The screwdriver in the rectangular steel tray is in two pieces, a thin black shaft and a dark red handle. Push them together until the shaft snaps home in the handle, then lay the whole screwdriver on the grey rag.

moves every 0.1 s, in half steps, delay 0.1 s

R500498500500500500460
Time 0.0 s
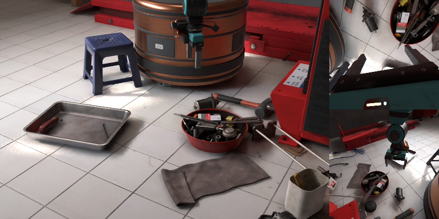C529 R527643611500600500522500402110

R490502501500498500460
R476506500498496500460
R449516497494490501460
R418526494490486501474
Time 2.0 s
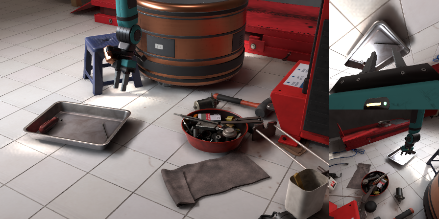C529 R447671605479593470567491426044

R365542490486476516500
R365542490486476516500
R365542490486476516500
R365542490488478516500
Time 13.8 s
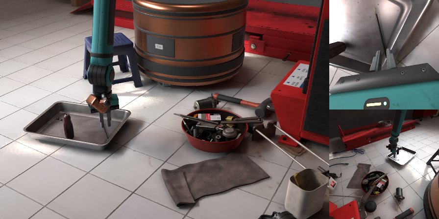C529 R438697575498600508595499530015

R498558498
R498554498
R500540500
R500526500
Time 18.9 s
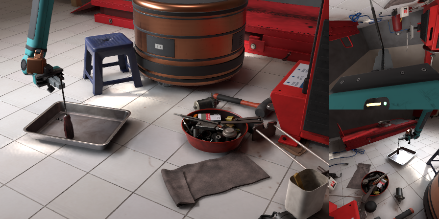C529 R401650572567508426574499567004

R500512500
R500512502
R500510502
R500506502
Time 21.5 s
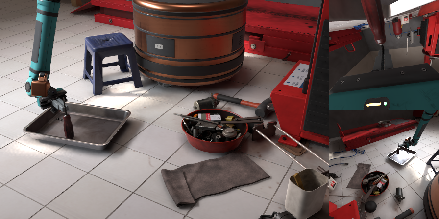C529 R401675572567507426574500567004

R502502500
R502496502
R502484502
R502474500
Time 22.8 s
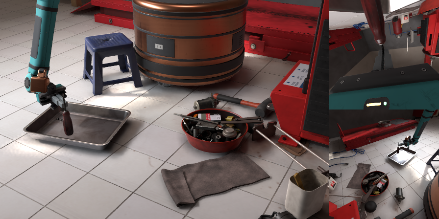C529 R401671572567508426574499567004

R551456478506494515500
R573440471511492523500
R591424462514488528500
R603418459517488532500
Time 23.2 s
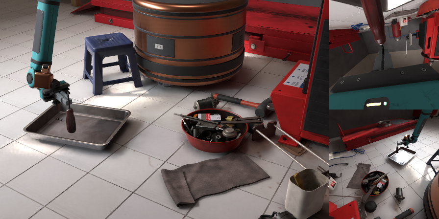C529 R406667570568513428573502569004

R609424456517486532500
R613438455517486532500
R618462452517486532500
R626484451517488532500
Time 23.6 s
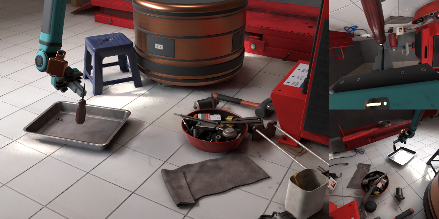C529 R425654562569534436566508575004

R630500449515488532500
R632510448515488532500
R632514448515488532500
R634516450517488532500
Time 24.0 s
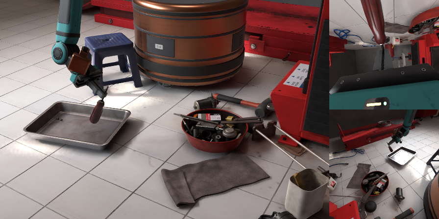C529 R446653553565552444559512580004

R632518450517488532500
R632518450517488532500
R632522450517488532500
R632522450515488532500
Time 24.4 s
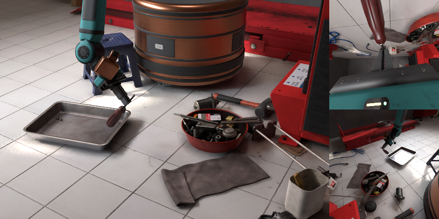C529 R468657545558568454550514585004

R630522450515488532500
R630522452517488534500
R630522452517488534500
R630524452515488534500
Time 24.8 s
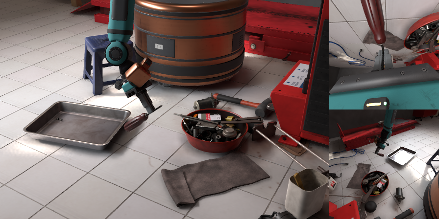C529 R490661537547581465542514590004

R628526453515486532500
R628526453515486532500
R628528453515488534500
R629528455515488534500
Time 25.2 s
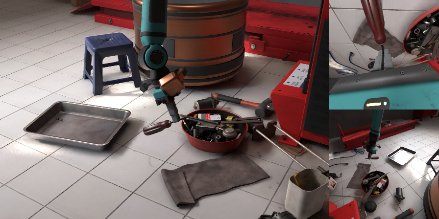C529 R511666529533592477532512594004

R629530455515488532500
R625532455515486530500
R617546458515488530500
R605562460513490530500
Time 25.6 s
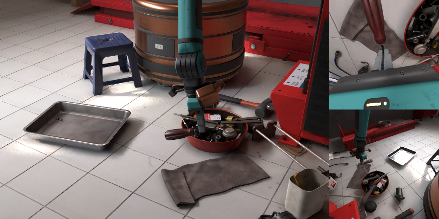C529 R532672521517598488523508597004

R594584466512492527500
R582600470509494523500
R575608473509494521500
R567608476507494517500
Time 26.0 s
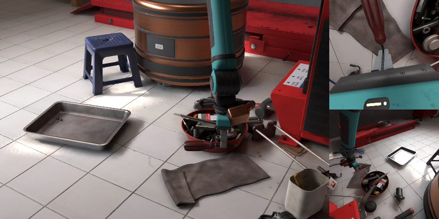C529 R549684515502600496516504599004

R554596482506494513500
R539578488503496510500
R523552493
R510530497
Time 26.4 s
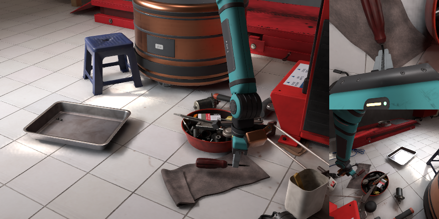C529 R559701512493600500513500599004

R502512498
hold
hold
hold
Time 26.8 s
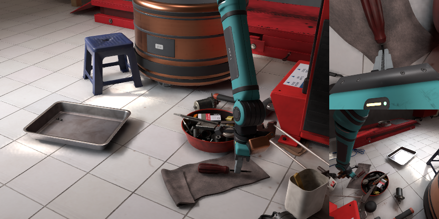C529 R560706511492600500513501599004

R500498502
hold
R500498500500500500540
R500498500500500500540
R500498500500500500538
hold
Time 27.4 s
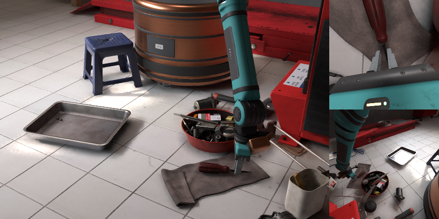C529 R560706511492600500513501599029

hold
hold
R500488500
R500474502
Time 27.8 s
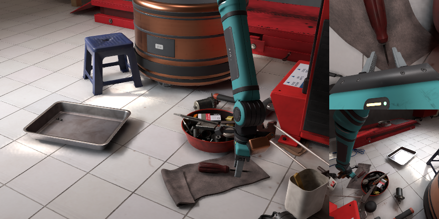C529 R560706511492600500513501599045

R500446502
R500416500
R500392498
R500382500
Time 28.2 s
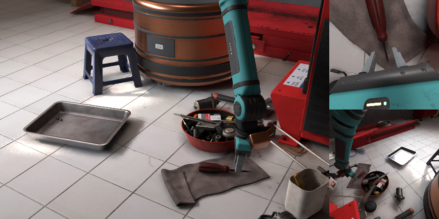C529 R560699512492600500513501599045

R500392502
R500412502
R500442500
R500468500
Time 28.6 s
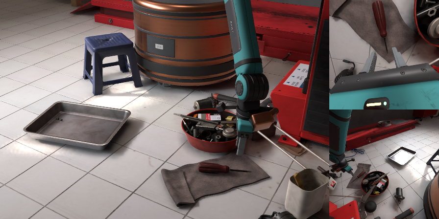C529 R560682511492600500513501599045

hold
hold
hold
hold
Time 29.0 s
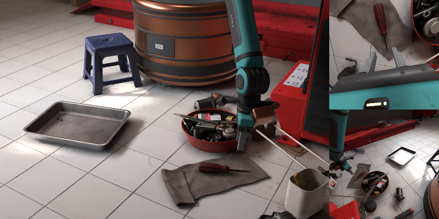C529 R560678511492600500513501599045

hold
hold
hold
hold
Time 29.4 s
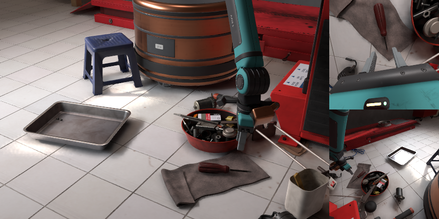C529 R560678511492600500513501599045

hold
hold
hold
hold
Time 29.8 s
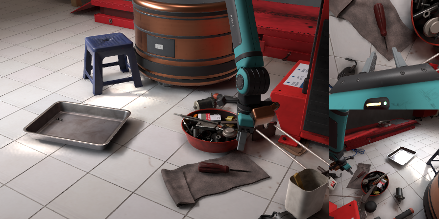C529 R560678511492600500513501599045

done
